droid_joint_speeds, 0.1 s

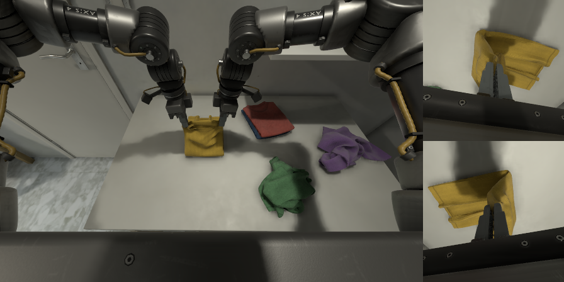R joints 109 10 -107 96 -66 21 87, 506 -38 158, -6 13 -99, -100 -3 5, 4. L joints 112 17 -112 103 -64 21 89, 501 97 158, -5 -11 -99, 100 2 -5, 4. Torso joints 668. Base. Head 0 54. Camera 123 0 573, 58 0 -81, 0 -100 0

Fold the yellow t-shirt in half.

[-0.10, -0.19, -0.21, -0.70, 0.03, 0.17, -0.49, 0.99, -0.13, -0.17, -0.20, -0.68, 0.05, 0.18, -0.45, 0.99, 0.002, 0.000, 0.000, 0.00, 0.00, 0.00]
